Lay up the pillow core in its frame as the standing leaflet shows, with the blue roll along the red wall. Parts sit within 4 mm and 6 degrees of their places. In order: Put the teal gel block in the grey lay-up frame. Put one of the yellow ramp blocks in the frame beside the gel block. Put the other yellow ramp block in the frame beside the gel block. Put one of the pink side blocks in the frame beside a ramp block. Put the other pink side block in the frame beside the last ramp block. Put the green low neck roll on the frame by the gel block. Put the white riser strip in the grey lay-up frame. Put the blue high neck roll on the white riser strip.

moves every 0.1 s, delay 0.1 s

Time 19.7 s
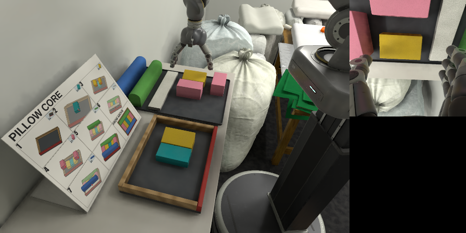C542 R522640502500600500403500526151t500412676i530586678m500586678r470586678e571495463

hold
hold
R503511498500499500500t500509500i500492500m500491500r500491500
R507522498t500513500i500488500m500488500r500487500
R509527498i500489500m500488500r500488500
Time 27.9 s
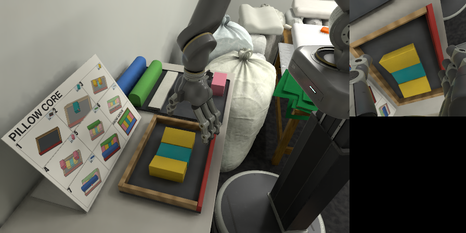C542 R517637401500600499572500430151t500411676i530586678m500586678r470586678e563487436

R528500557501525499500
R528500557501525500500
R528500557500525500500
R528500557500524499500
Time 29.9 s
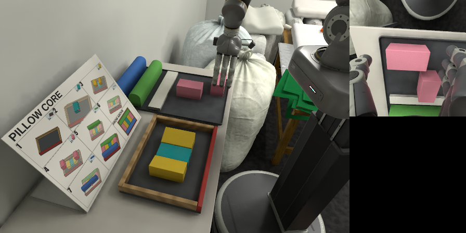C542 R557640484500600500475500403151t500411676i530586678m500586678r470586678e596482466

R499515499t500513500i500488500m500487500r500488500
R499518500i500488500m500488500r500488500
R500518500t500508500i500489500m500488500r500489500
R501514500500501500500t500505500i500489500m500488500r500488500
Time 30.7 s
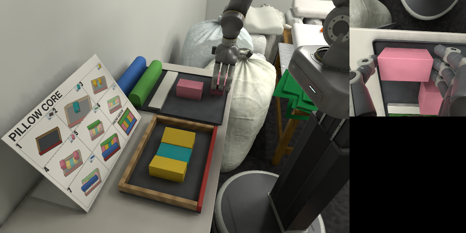C542 R557650484500600500474500404108t500429676i530560678m500559678r470560678e588489470

Rt500497500i500488500m500501500r500501500
Rt500503501i500501500m500499500r500499500
R500498500t500508501i500502500m500498500r500498500
R500489500t500514501i500501500m500494500r500494500
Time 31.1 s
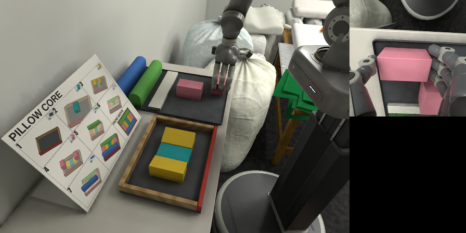C542 R557650484500600500474500403106t500428676i530551678m500557678r470557678e588489470

R500477500t500513501i500498500m500493500r500493500
R499465498t500515501i500494500m500488500r500489500
R497459493t500514500i500494499r500488499
R491466479500503500500m500487499r500488499
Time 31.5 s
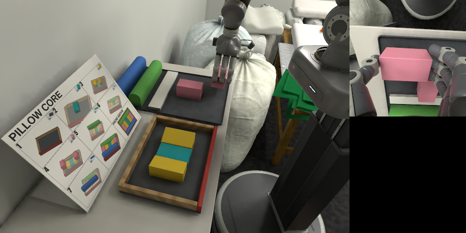C542 R556638483500600500474500403099t500434676i530550678m500556678r470556678e595482466

R483477464500507500500i500497500
R476488452499513500500
R473496446499518500500
R474500445499521500500e477498477
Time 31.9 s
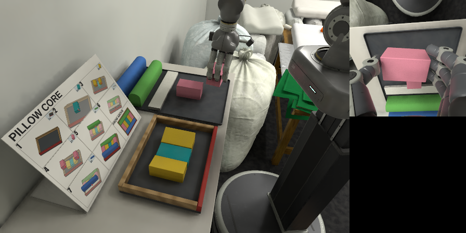C542 R548629466500600500459500409093t500437676i530546678m500553678r470553678e596475452

R474500445499521500500t500513500i500496500m500489500r500489500e478499477
R474500445499521500500e478500475
R473500445500522500500e478502474
R473500445500522500500e479503474
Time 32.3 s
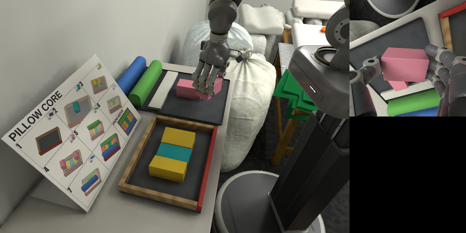C542 R536629441500600500432501427088t500439676i530543678m500550678r470550678e586474440

R474500445499521501500e479504473
R474500445499521501500
R474500445499521500500t500513499i500498499m500490499r500491499
R473500445499521500500
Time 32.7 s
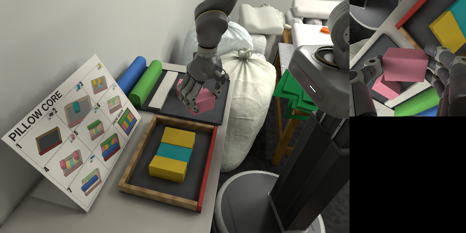C542 R525629416500600500411501454085t500441676i530542678m500548678r470548678e576476427

R473500445500521501500
R474500445500521501500
R474499445499521501500
R474499446499521501500
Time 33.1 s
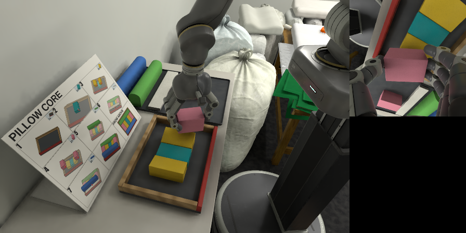C542 R513629391500600500401501486081t500443675i530540677m500547678r470547678e568480413

R474500446500521500500
R474501445500520500500t500511500i500497500m500489499r500490499
R474501445500517501500
R475502448500511501500
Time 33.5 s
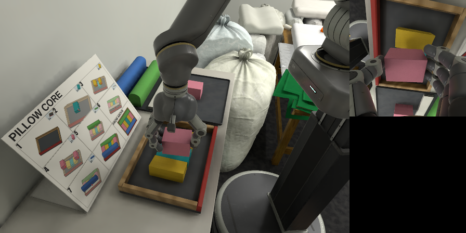C542 R501630367501600500402501518079t500444675i530539677m500546678r470546678e561487398

R478503453499506501500
R483506465
R489507477
R494506489
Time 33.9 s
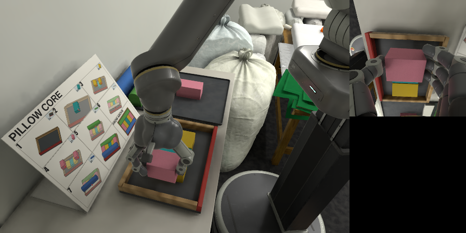C542 R492632348501600500403501526077t500445675i530538677m500544678r470544678e556496386

R498504497
hold
hold
hold
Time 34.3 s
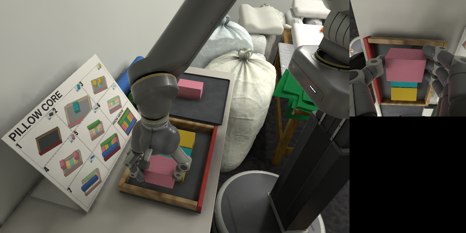C542 R491633346500600500403500526076t500445675i530538677m500544678r470544678e554498384

hold
hold
R501504501
R501508501500499501500
R501510500
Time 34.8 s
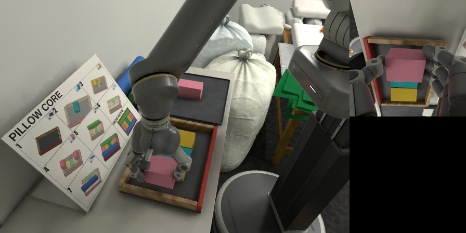C542 R491634346500600500403500526075t500445675i530538677m500544678r470543678e554498384

R501511500
R501511502m500493499r500494500
R501510504t500508500
R500508503
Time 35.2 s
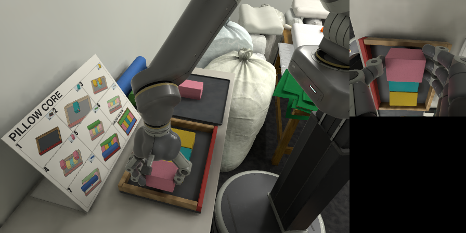C542 R492639347499600500403499525075t500446675i530538677m500544678r470543678e552500383

R500507501
R500508500
R501510500
R500512500e494508501
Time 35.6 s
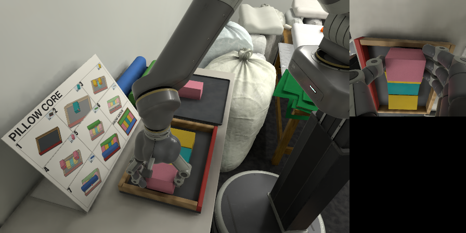C542 R492643347499600500403500525075t500445676i530538677m500544678r470543678e551502383

R500513500
R500511500
R500508500
hold
